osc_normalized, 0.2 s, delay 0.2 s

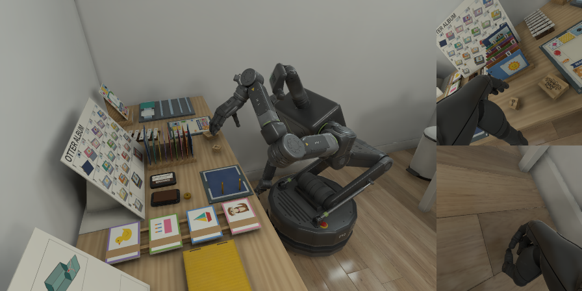R 221 -308 32, -9 14 -99, 52 -84 -16, 0, tips 17 39 108, 18 62 108, 7 44 68, -10 41 60, -22 41 54. L 562 -6 896, 1 -5 -100, -100 6 -1, 96, tips 15 12 123, 21 -106 124, 4 -106 125, -13 -107 122, -28 -104 102. Base. Camera 952 860 1419, -32 -78 -54, -91 41 -5

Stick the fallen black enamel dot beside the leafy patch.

[0.000, 0.001, 0.052, 0.000, 0.000, 0.000, 0.99, 0.000, 0.000, 0.000, 0.000, 0.000, 0.000, 0.000, 0.000, 0.000, 0.000, 0.000, 0.000, 0.000, 0.000, 0.000, 0.000, -0.002, 0.000, 0.000, 0.000, 0.000, -1.00, 0.000, 0.000, 0.000, 0.000, 0.000, 0.000, 0.000, 0.000, 0.000, 0.000, 0.000, 0.000, 0.000, 0.000, 0.000, 0.000, 0.000, 0.000]
